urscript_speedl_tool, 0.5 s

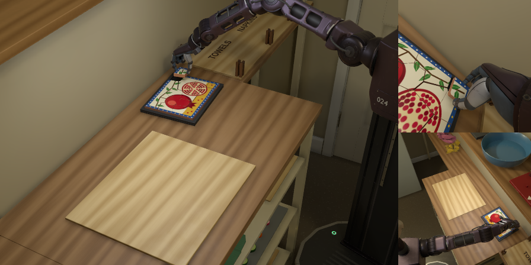R -57 1078 1800, 0 100 0, -90 0 43, 24, tips 14 14 105, 13 63 105, 6 38 52, -9 36 47, -18 35 43. Base. Camera 1138, 0 60 80, 100 -1 0

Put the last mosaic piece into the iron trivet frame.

speedl(in_tool([-0.001, 0.045, 0.038, 0.00, 0.00, 0.00]), a=5)
rq_move(228)
set_thumb([0.000, 0.000, 0.000])
set_index([0.000, 0.000, 0.000])
set_middle([0.000, 0.000, 0.000])
set_ring([0.000, 0.000, 0.000])
set_little([0.000, 0.000, 0.000])
set_base([0.000, 0.000, 0.000])
